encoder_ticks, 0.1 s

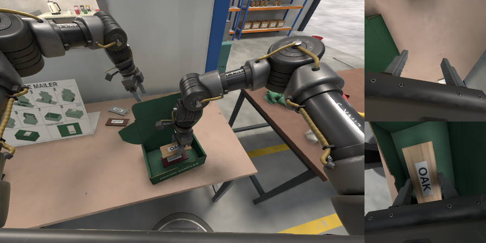R joints 101 3 -108 105 -58 8 -99, 429 31 109, -8 19 -98, 93 38 0, 54. L joints 111 21 -117 69 -69 33 54, 640 206 218, 1 -21 -98, 100 4 0, 72. Torso joints 714. Base. Head 1 48. Camera 129 3 608, 67 1 -74, 2 -100 0
3198,2080,817,3240,1386,2144,917,54,3312,2283,719,2834,1264,2420,2658,72,714,0,0,2048,2059,2595

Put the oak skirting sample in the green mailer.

3153,2047,788,3203,1405,2112,887,40,3312,2283,719,2834,1264,2420,2658,72,714,0,0,2048,2059,2595
